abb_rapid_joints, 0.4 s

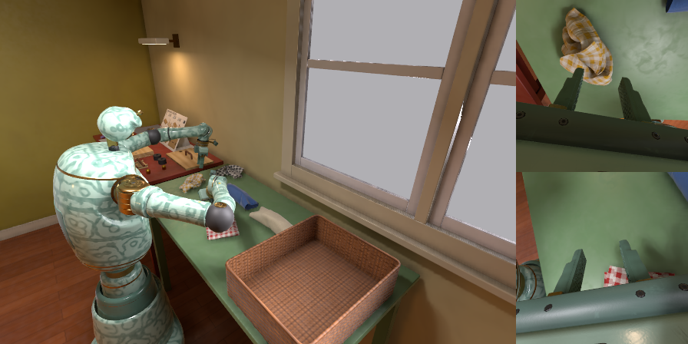R joints 94 59 -95 126 -93 47 -33, 419 -93 134, 8 71 -70, 99 -16 -5, 47. L joints 99 35 -85 70 141 -133 -110, 566 271 151, -20 6 -98, -24 -97 -1, 48. Torso joints 280. Base. Camera -78 -1149 819, 55 72 -43, 80 -61 0
T_ROB_R: MoveAbsJ [93.6,58.9,-94.8,125.9,-93.5,47.1,-33.2], vmax, fine, tool0;
T_ROB_R: g_MoveTo 47.0;
T_ROB_L: MoveAbsJ [98.8,35.1,-84.7,69.7,140.7,-133.5,-109.7], vmax, fine, tool0;
T_ROB_L: g_MoveTo 48.4;
Set_torso [279.6];
Set_base [0.0,0.0,0.0];

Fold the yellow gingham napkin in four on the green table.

T_ROB_R: MoveAbsJ [83.7,62.4,-92.5,130.0,-88.4,25.3,-33.0], vmax, fine, tool0;
T_ROB_R: g_MoveTo 39.5;
T_ROB_L: MoveAbsJ [96.5,30.0,-83.8,60.8,139.4,-139.4,-121.6], vmax, fine, tool0;
Set_base [0.0,0.2,0.0];
